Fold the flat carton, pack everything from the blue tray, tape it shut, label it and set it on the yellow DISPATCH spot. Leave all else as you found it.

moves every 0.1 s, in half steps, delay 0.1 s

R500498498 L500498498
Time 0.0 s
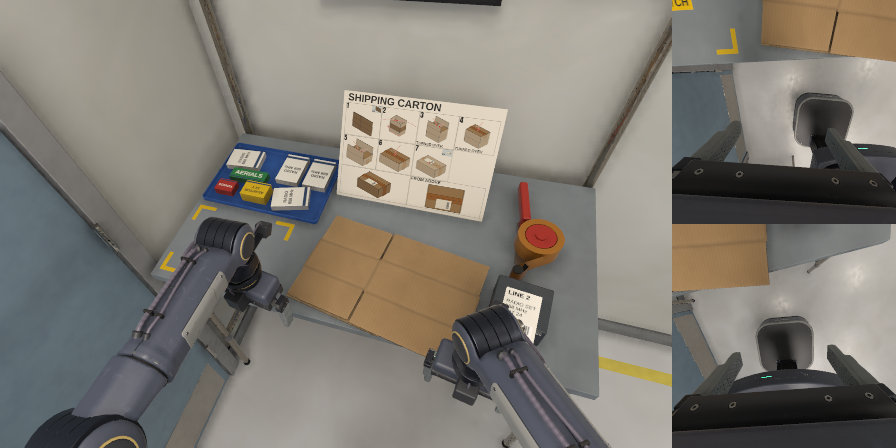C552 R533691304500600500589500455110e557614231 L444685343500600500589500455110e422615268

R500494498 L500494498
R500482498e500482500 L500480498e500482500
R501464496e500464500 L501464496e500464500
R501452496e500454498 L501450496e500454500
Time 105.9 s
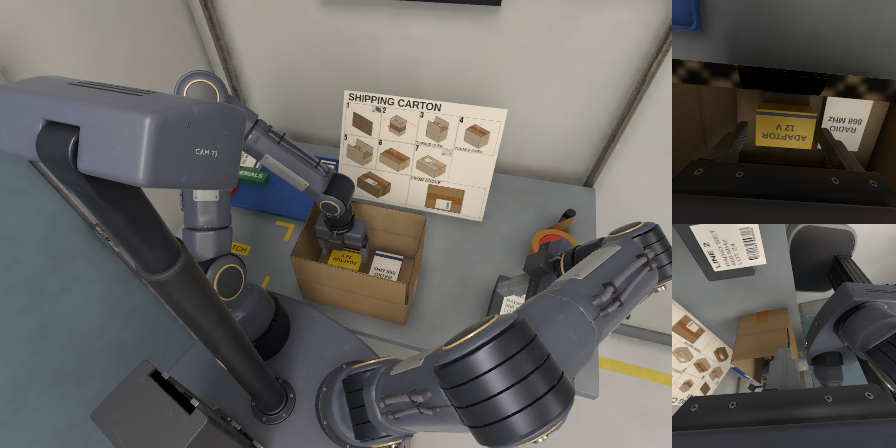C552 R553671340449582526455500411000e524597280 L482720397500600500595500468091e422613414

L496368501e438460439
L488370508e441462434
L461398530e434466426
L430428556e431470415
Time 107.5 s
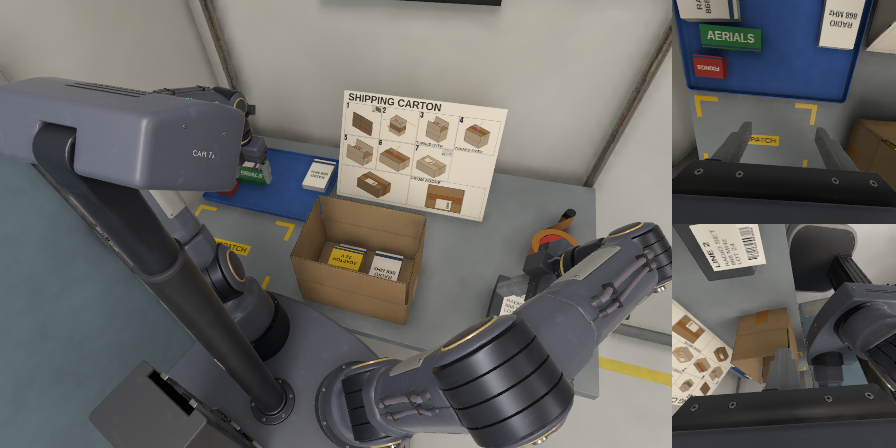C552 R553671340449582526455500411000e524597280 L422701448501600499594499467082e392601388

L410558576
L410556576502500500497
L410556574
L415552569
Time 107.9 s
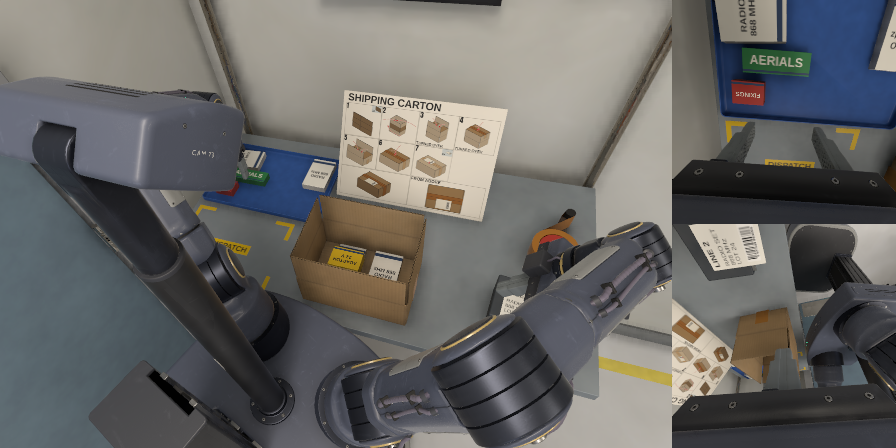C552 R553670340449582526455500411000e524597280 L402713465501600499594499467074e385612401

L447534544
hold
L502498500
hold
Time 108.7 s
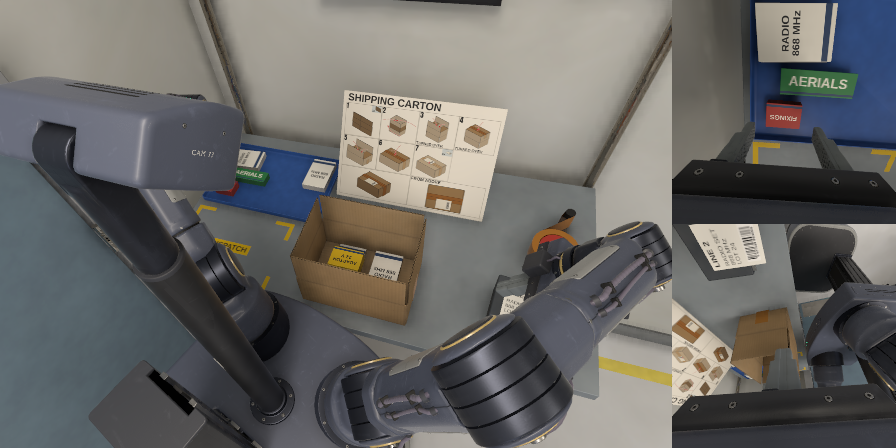C552 R553671340449582526455500411000e524597280 L390720475500600500594499467074e381620409

hold
hold
hold
L498532498e489518512
L498566498e486534526
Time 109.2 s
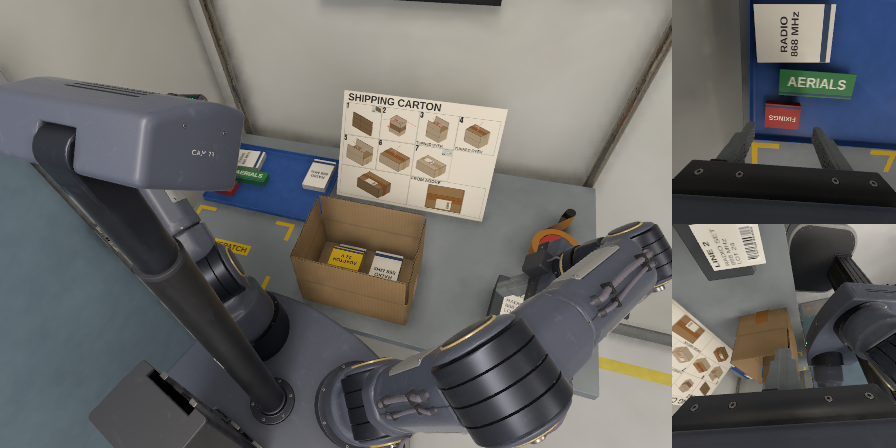C552 R553670340449582526455500411000e524597280 L391720475500600500594499467074e381620409

L498574500e490536528
L500560500e495530523
L500540498502500502500e497522516
L499520496502500502460e498512508
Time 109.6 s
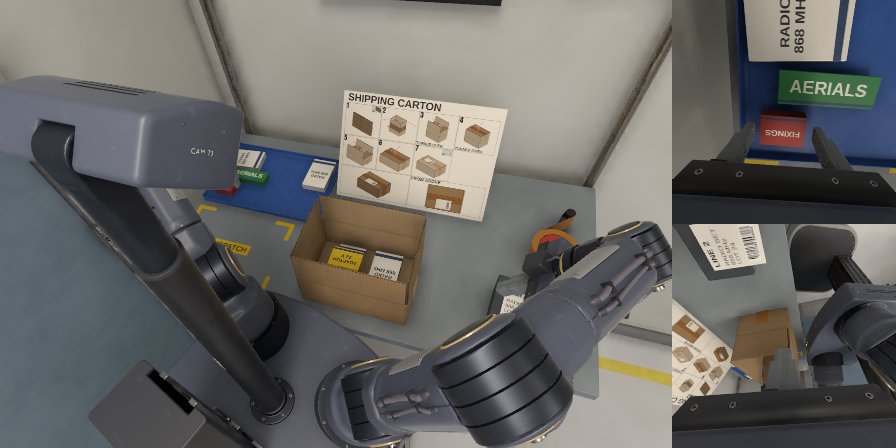C552 R553670340449582526455500411000e524597280 L391735475501600500594499467074e379627415

L498508498500500500460e499506504
L498502498500500500460
L500498498500500500460
L500498498500500500490
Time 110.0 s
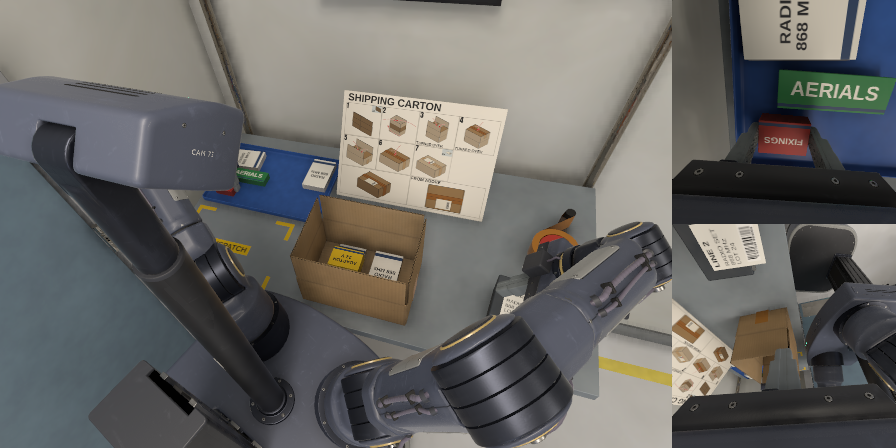C552 R553670340449582526455500411000e524597280 L391738475500600500594500467060e379629416

L500498498502500500490
L500490498502500500490
L504452493
L515412487
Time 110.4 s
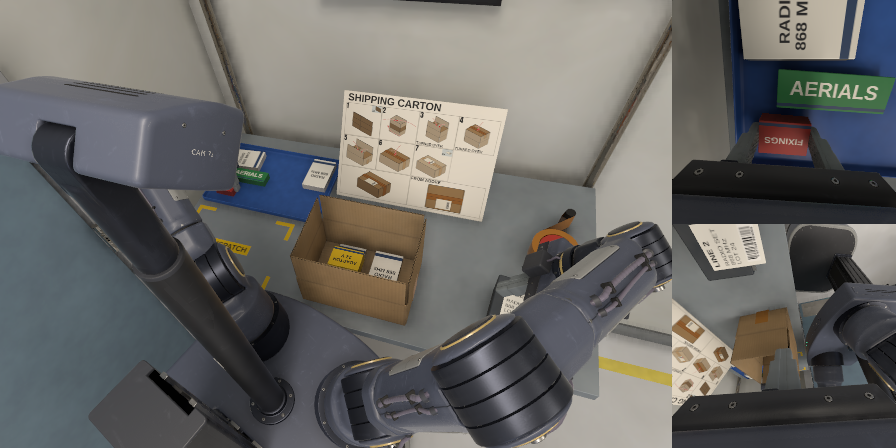C552 R553670340449582526455500411000e524597280 L391737475500600500594501467059e379628415

L541406462
L569420439
L586430427
L591434422
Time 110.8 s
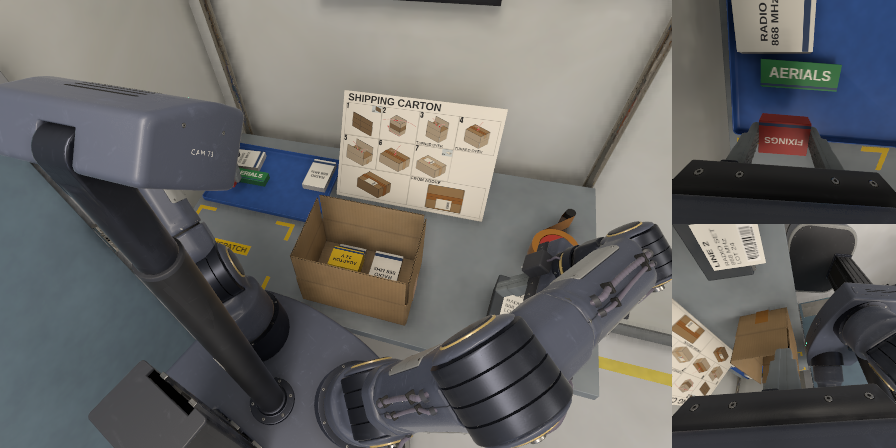C552 R553670340449582526455500411000e524597280 L399720468499600501594501467059e384615405

L589436421
L589436421
L589436421
L591436422
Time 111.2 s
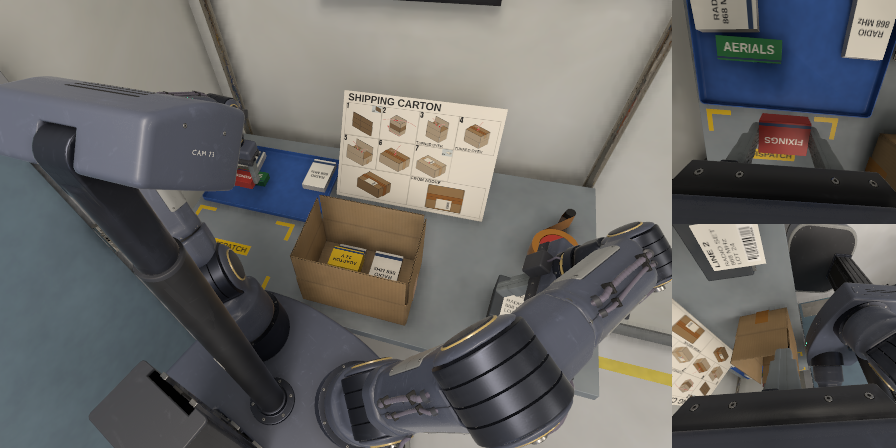C552 R553671340449582526455500411000e524597280 L418706451499600501594501467059e391603392

L589438423
L589438421498498498500
L591438420
L593444420
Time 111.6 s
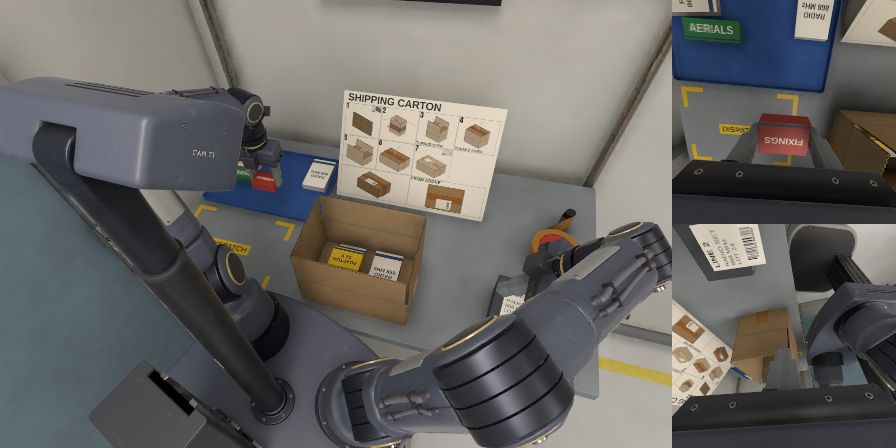C552 R553671340449582526455500411000e524597280 L438692434499600501594501467059e395597379

L596460419
L596478417
L601492414e511514560
L603500412
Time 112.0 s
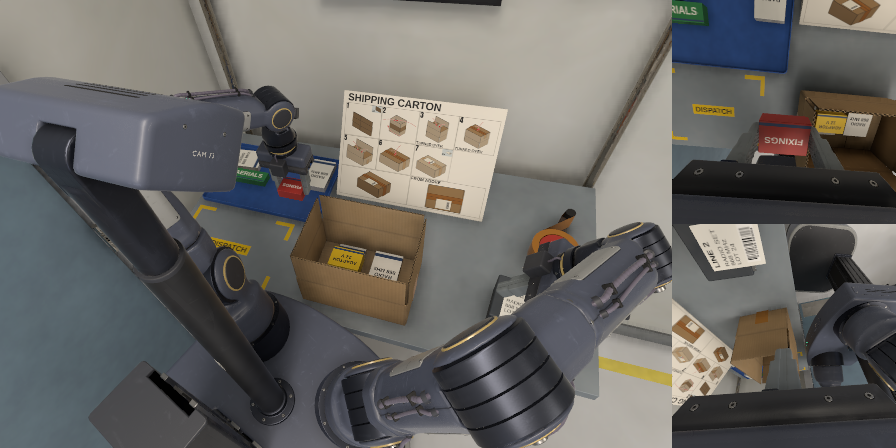C552 R553671340449582526455500411000e524597280 L458684417500600501595501468059e395597379

L601504414
L596504419
L556502449
L518500482
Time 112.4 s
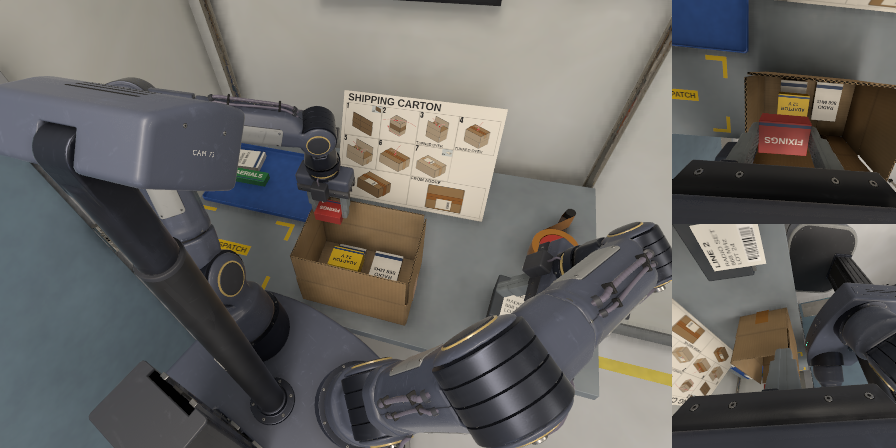C552 R553671340449582526455500411000e524597280 L480684399499600501595501468059e405602397

hold
hold
L498498500
hold
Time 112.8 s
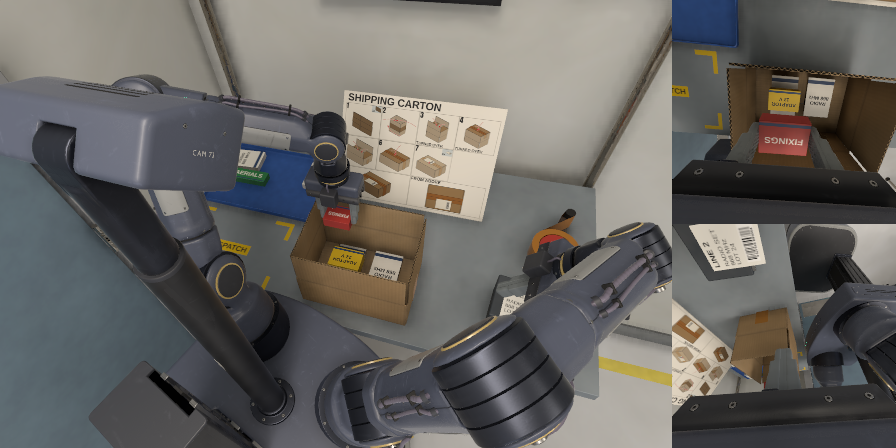C552 R553671340449582526455500411000e524597280 L482684396500600500595500468059e407602398

L496498499
hold
L496498499
hold
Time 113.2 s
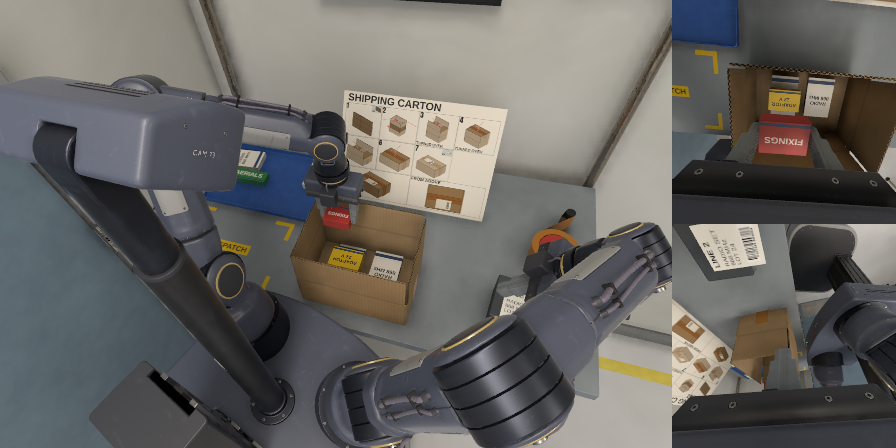C552 R553671340449582526455500411000e524597280 L482684396500600500595500468059e407602398

hold
L500544502
L501588504
L499610504e540534558
L498610502
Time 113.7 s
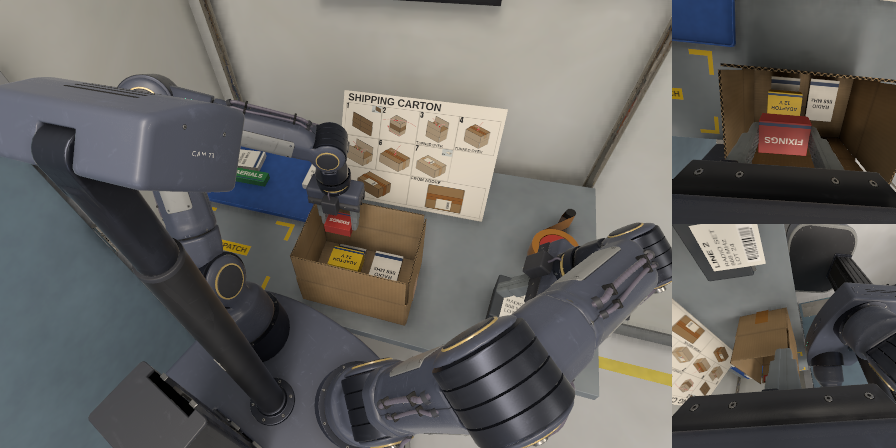C552 R553671340449582526455500411000e524597280 L482694397500600500595500467059e410604402

L496612499
L497602497
L498572498
L498540498500500500514
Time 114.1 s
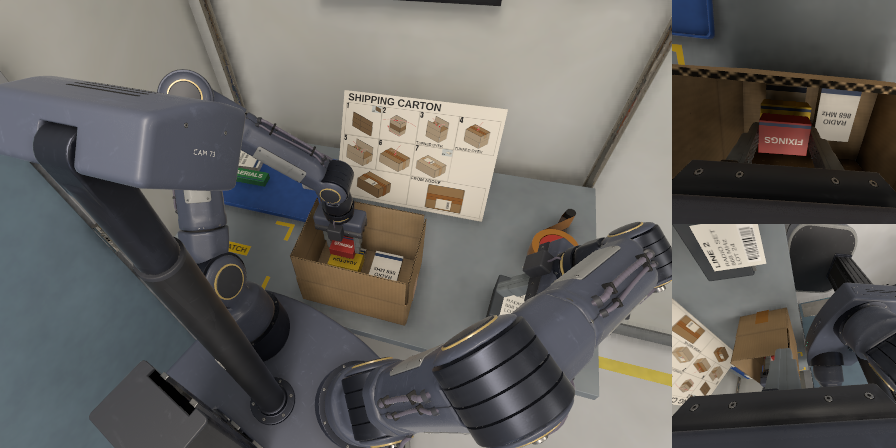C552 R553671340449582526455500411000e524597280 L482718397500600500595500468059e421613414

L498514500500500500512
L498504500e498508508
hold
hold
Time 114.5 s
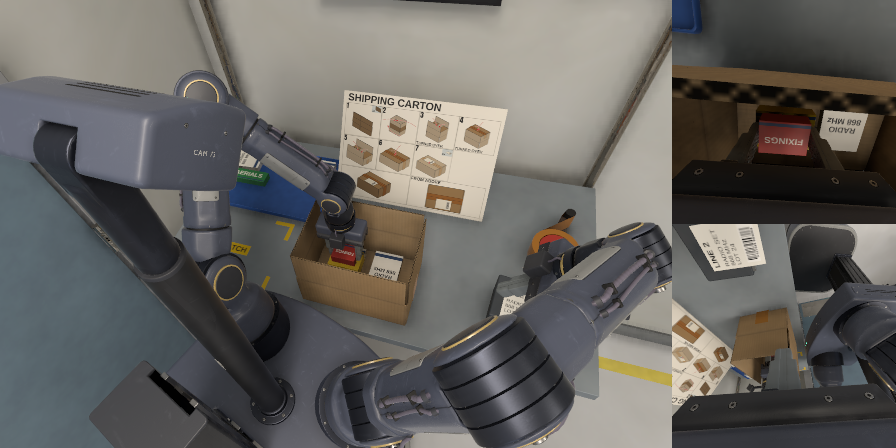C552 R553671340449582526455500411000e524597280 L482723397500600500595500467061e424615416

hold
hold
hold
L498442500
L498384500
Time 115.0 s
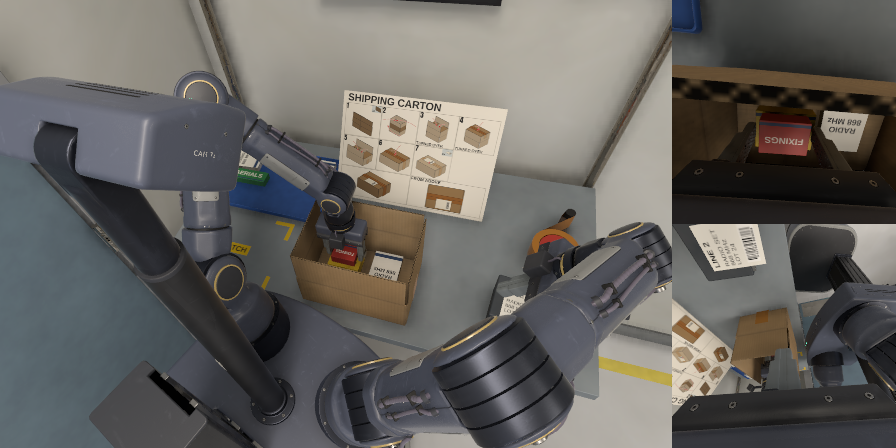C552 R553671340449582526455500411000e524597280 L482722397500600500595500467071e424616416

L497360497e432448438
L496366501e441462442
L490376528e446470447
L481394557
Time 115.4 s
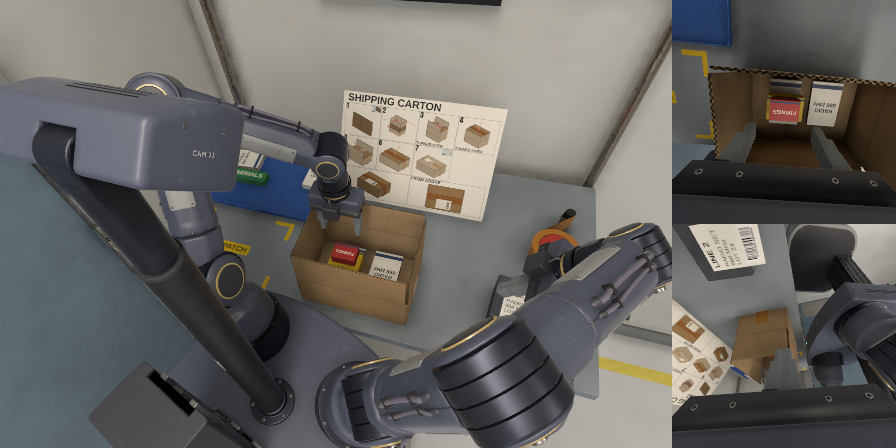C552 R553671340449582526455500411000e524597280 L482693398500600501595500467071e411605404

L472434592
L464476617
L459500632
L460514628500500500506
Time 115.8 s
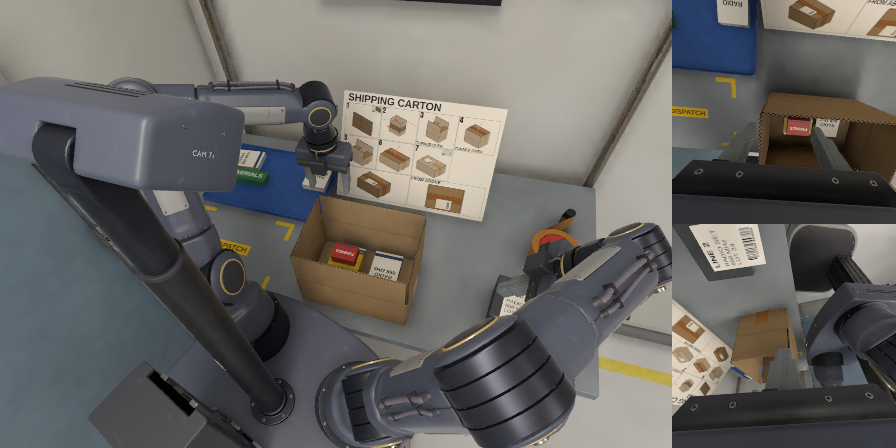C552 R553671340449582526455500411000e524597280 L476682420500600500595500467071e403603399

L460530624e494534548
L461548620502500500515e497544559
L465566613
L469580606502502500508
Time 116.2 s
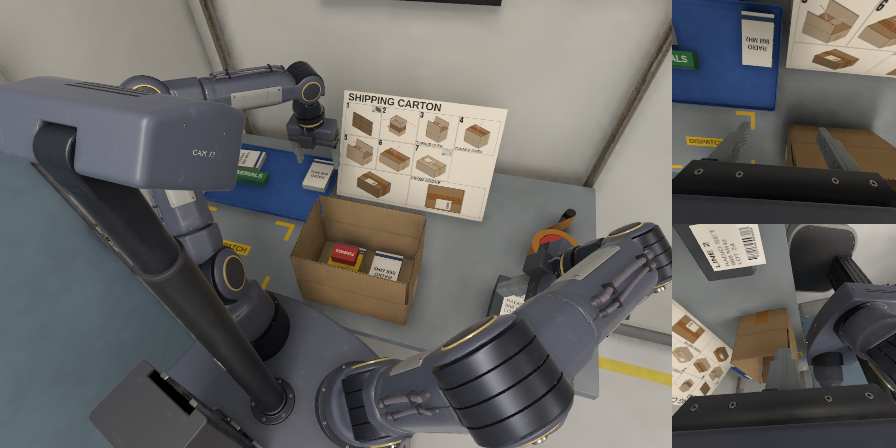C552 R553671340449582526455500411000e524597280 L468690446500600499594500467086e402610408

L469588602
L470586598502500500509
L470588598
L472582588e507574553
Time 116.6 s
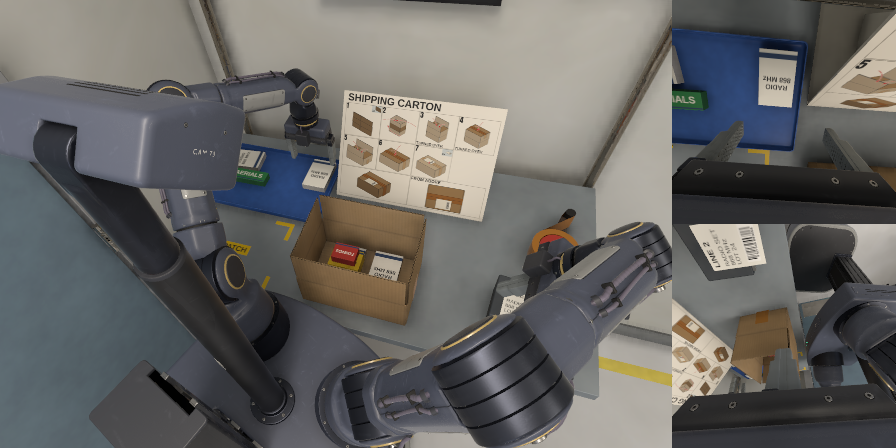C552 R553671340449582526455500411000e524597280 L462709469500600499594500467103e403623422

L482552553
hold
L500498500
hold
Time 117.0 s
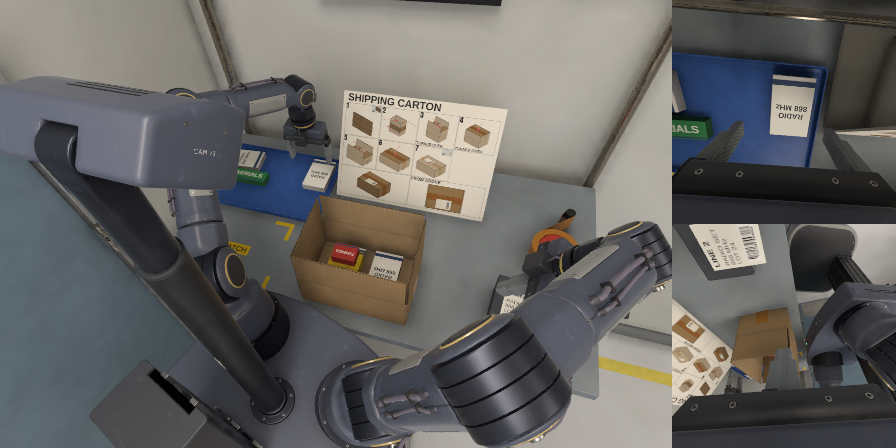C552 R553670340449582526455500411000e524597280 L459718479500600500594500467103e404633429

hold
hold
L500498498
L502498498
hold
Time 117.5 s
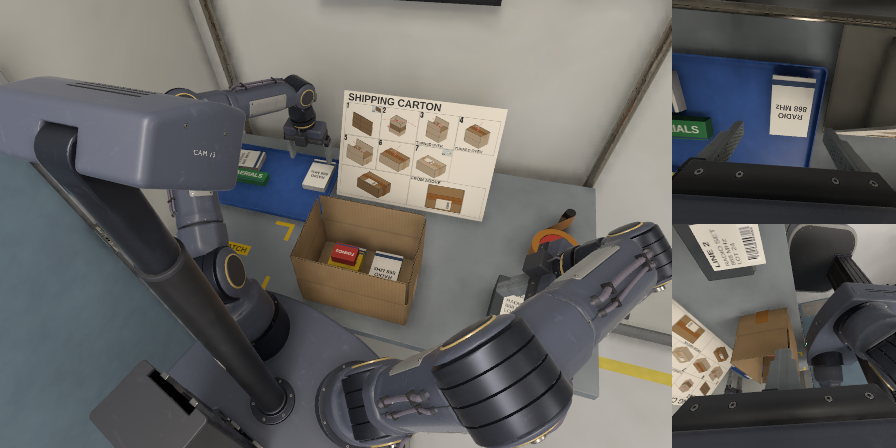C552 R553671340449582526455500411000e524597280 L459718479500600500594500467103e404633429

hold
hold
L498536498
L498570498
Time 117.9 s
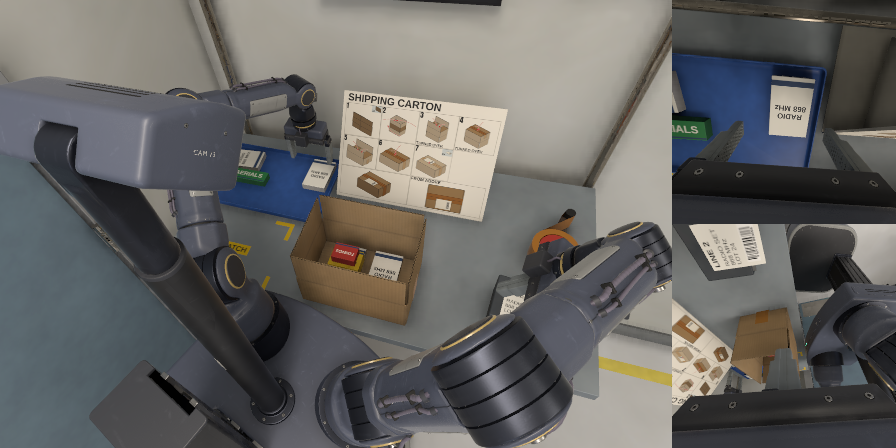C552 R553670340449582526455500411000e524597280 L459719479500600500594500467103e405633429

L498574498
L498560498
L498538498
L498520500
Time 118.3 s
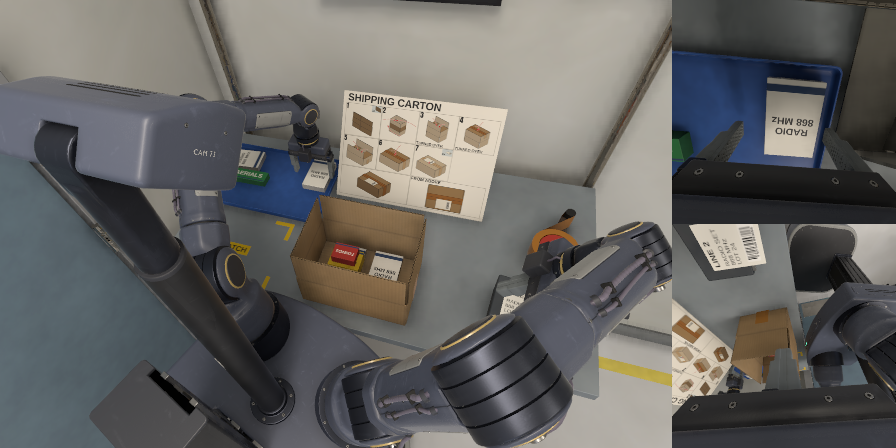C552 R553671340449582526455500411000e524597280 L459734479500600500594500467103e406639433

L494506501
L489502502
L489506502
L492512500500500500460
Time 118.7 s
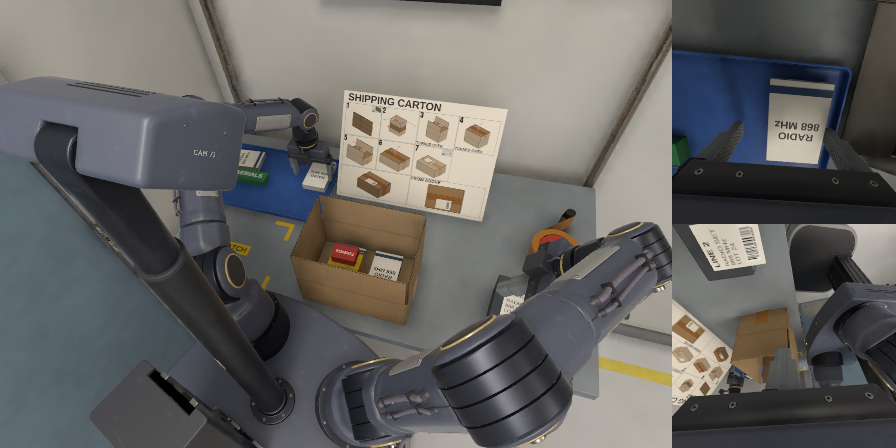C552 R553671340449582526455500411000e524597280 L458736479500600500594500467103e406641433

L496510499500500500460
L498502500500500500460
hold
L498498498500500500460
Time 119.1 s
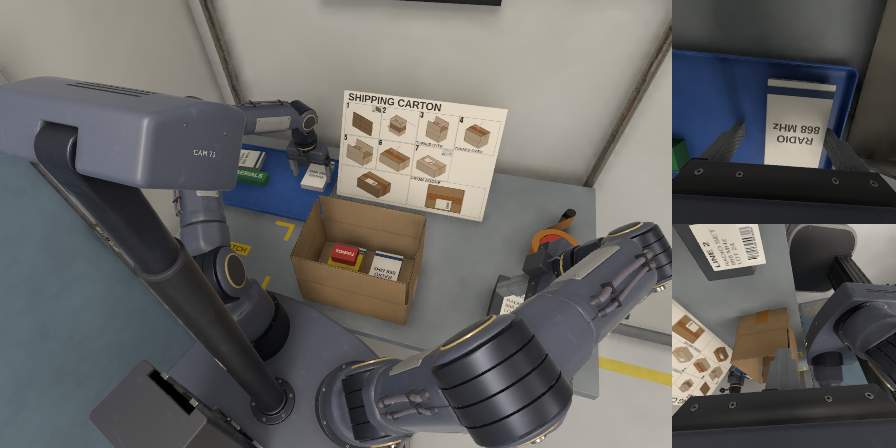C552 R553671340449582526455500411000e524597280 L457738479500600500594500467092e405642434

L500498498500500500460
L500498498500500500460
L500498498502500500490
L498490498502500500490e494502501
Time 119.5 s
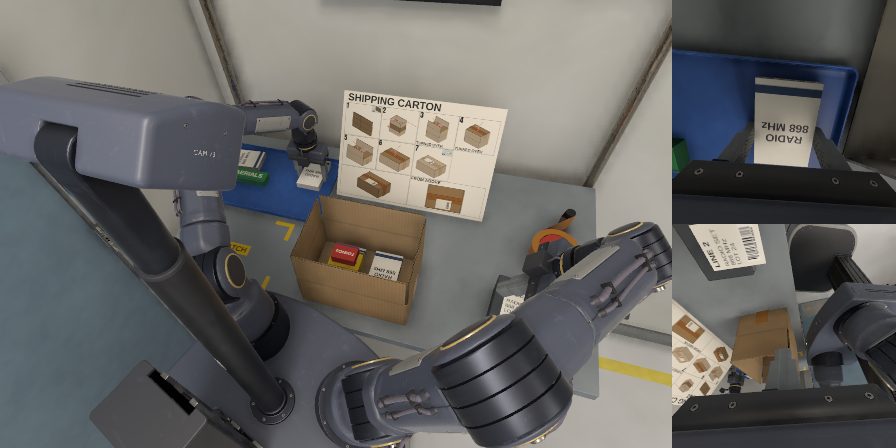C552 R553671340449582526455500411000e524597280 L457738479500600500594500467071e406642434

L499450494500500500490
L503406484
L514386454
L523394425
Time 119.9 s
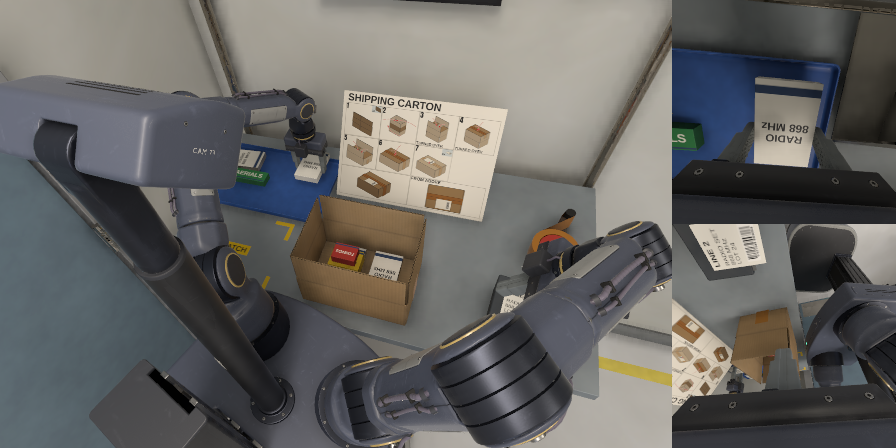C552 R553670340449582526455500411000e524597280 L458725477500600501594500467071e404636431

L528396412
L526400408e492436445
L527398406e490440443
L527402406
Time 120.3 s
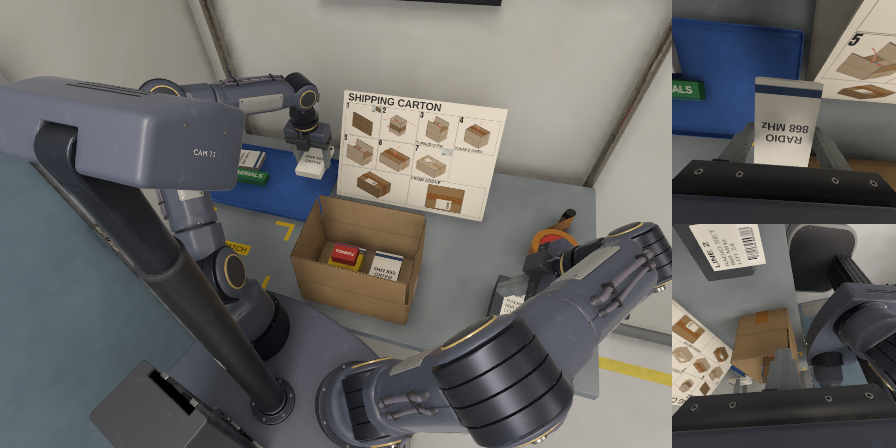C552 R553671340449582526455500411000e524597280 L464703458500600501594501467071e402620419

L536408401
L543424399
L557450392
L568478388498498500500e528490494
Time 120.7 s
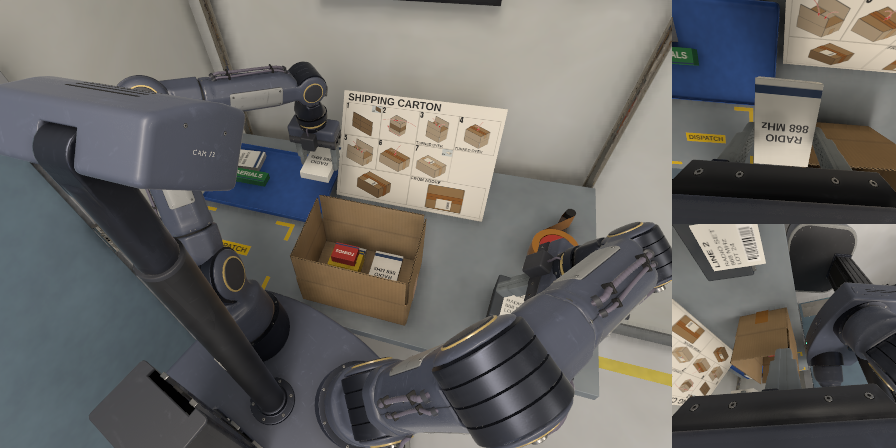C552 R553671340449582526455500411000e524597280 L472685437499600501594501467071e402608406

L576494386e541500509
L578500386e552502514
L579502384e564504514
L576502386e575506514
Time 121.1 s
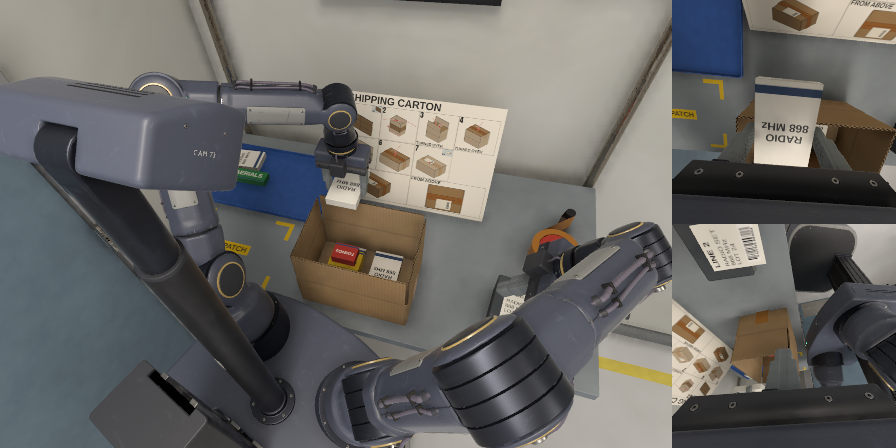C552 R553671340449582526455500411000e524597280 L489684412499600500595501468071e411607406

L576502386e584508510
L573502393e587510503
L545500434500500498500
L515498477
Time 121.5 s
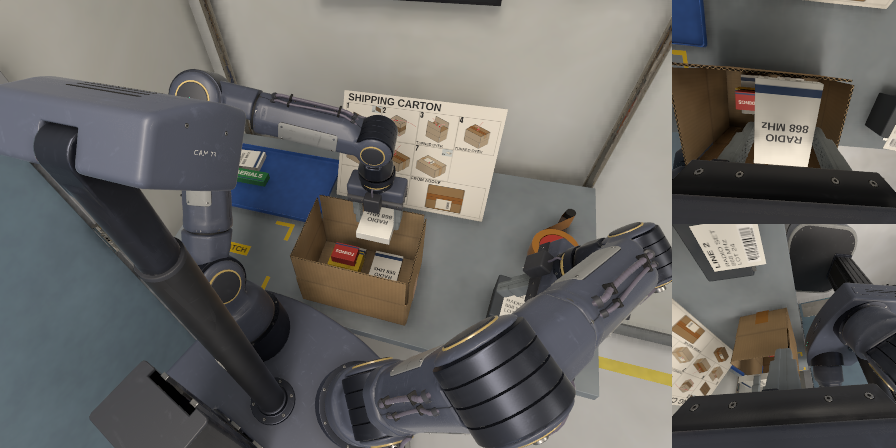C552 R553671340449582526455500411000e524597280 L504684389499600500595501468071e429609408

hold
hold
hold
hold
hold
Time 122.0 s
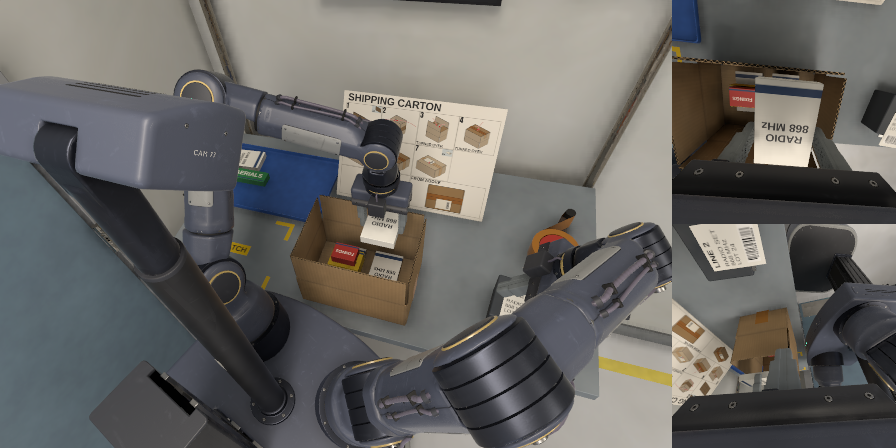C552 R553671340449582526455500411000e524597280 L505684388500600500595500468071e431609408

L496498501
hold
hold
hold
L498540500
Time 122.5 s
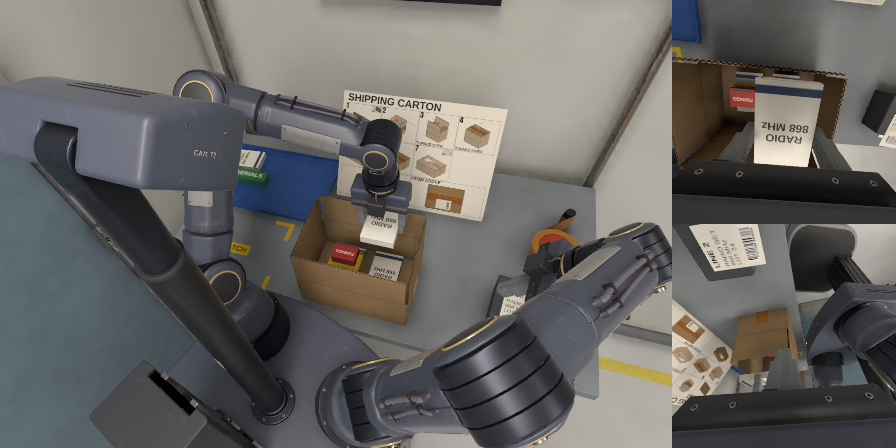C552 R553671340449582526455500411000e524597280 L505684388500600500595500468071e431609408

L498582500
L496600499e531530527
L496598499
L496600499
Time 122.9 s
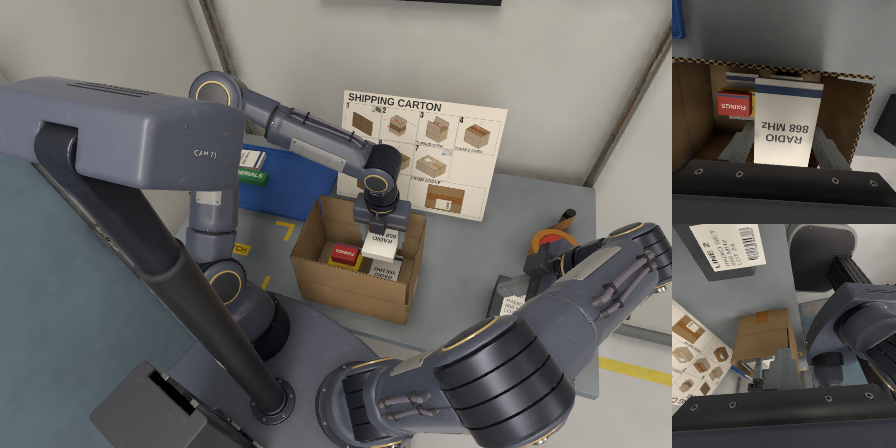C552 R553671340449582526455500411000e524597280 L505701388500600500595501468071e435613411

L498602500
L498598498e546542522
L498592498e544544522
L496570499
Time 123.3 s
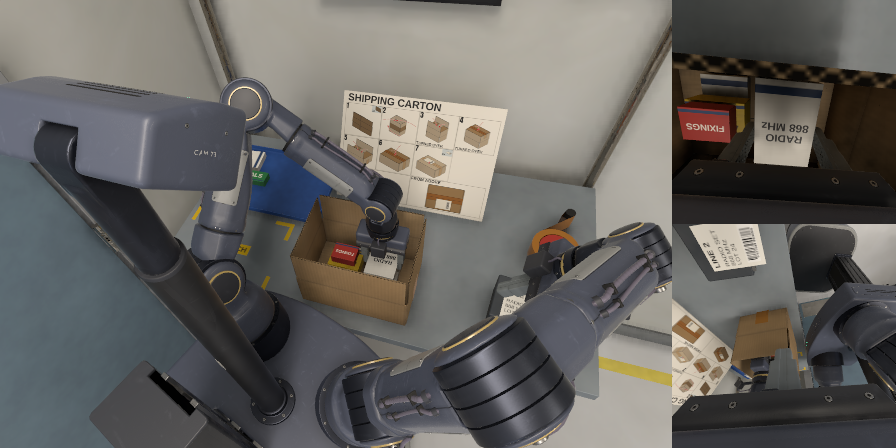C552 R553671340449582526455500411000e524597280 L505724388500600500595500468071e445621416

L496538499500500500514
L498516500500500500512
hold
hold
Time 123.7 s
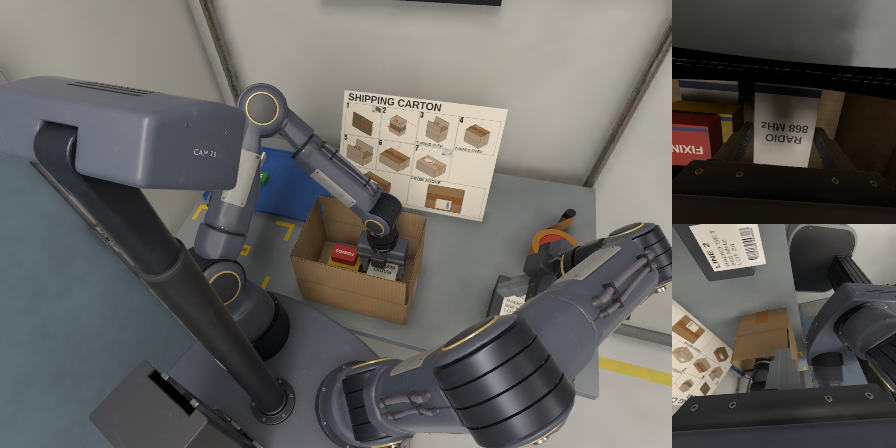C552 R553671340449582526455500411000e524597280 L505732388499600500595501468084e450626418

hold
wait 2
L498444500
L498388500
L496364499e436446476
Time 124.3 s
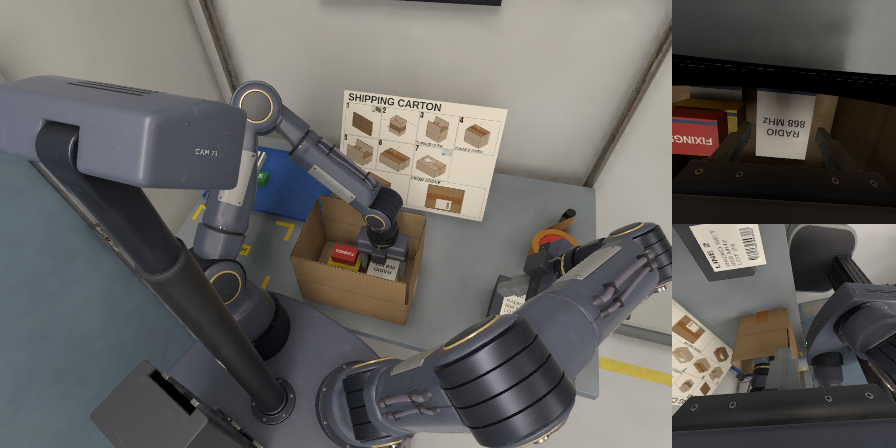C552 R553671340449582526455500411000e524597280 L505724389500600500595500468083e448624417

L496368499500500500500e442456477
L496366501e445458472
L489370506500496500500e445460470
L461394528500486502500e428464472
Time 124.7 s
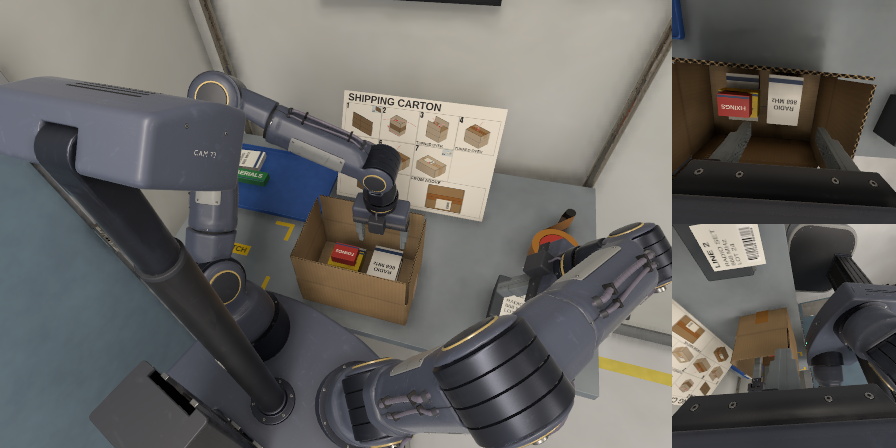C552 R553671340449582526455500411000e524597280 L504696389500600501595500468083e435612411

L431422554500476502500e409466468
L408458572500468500500e398470463
L400486581500464500500
L400500582500464500500
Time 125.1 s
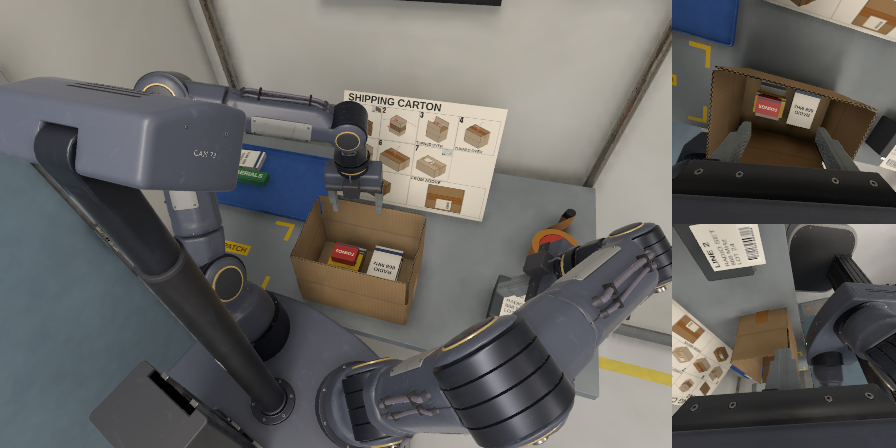C552 R553670340449582526455500411000e524597280 L490682401501600501599500487083e416605403

L395502586500462502500
L398502582500464502500
L400504582500464500500
L401510587500462500500
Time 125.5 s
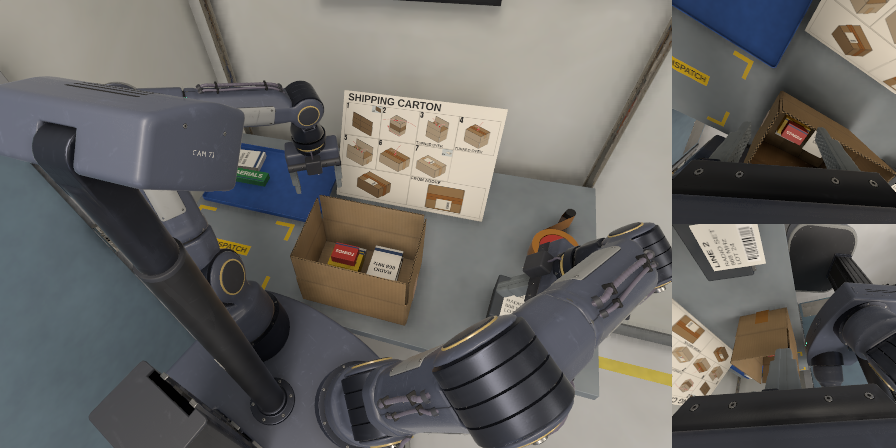C552 R553671340449582526455500411000e524597280 L468682420500600500599500515083e400600391

L405516586502462502500
L408526590502462500500
L412534591502464500500
L416542592500464500500e489522543
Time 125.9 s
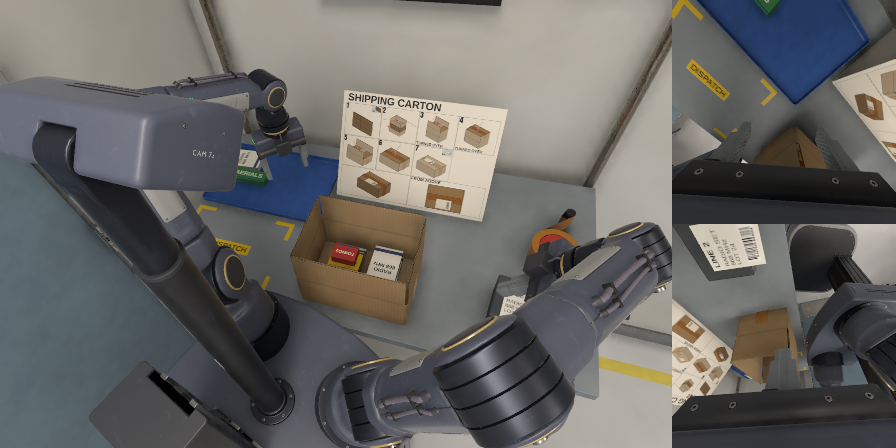C552 R553671340449582526455500411000e524597280 L448687439501600500591500542083e396600387

L420546593500464500500
L422546593502464500500
L422546593502464502500
L422548593502464500500
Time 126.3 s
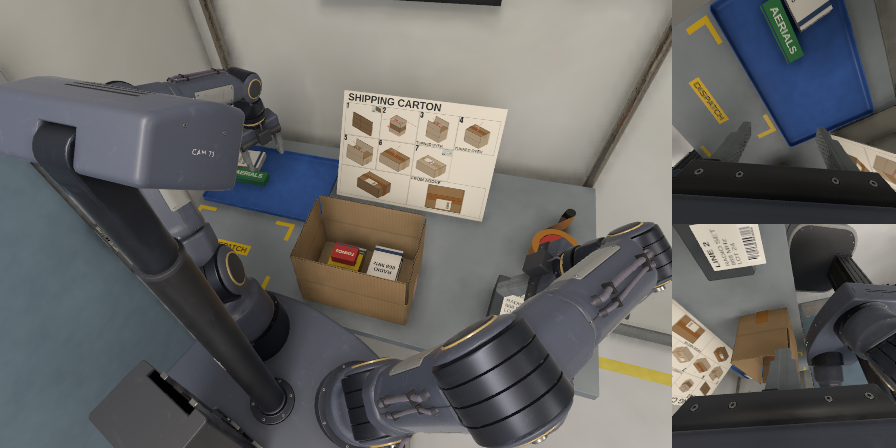C552 R553671340449582526455500411000e524597280 L430697460500600500576500565083e394605397

L425548592502464500500
L425546592502464500500e486558563
L425546592502464500500e486566564
L422548593502464500500e490572565
